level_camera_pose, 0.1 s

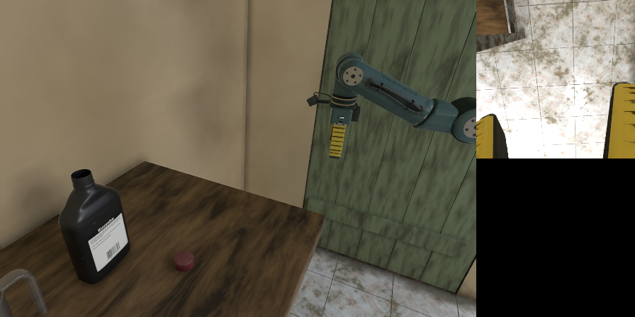R 284 398 786, 0 100 0, 27 0 96, 92. Base. Camera 1389, 0 48 88, 100 -1 0
R571600447500600500527500596092 B500500500

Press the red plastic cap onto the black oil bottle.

B546491560
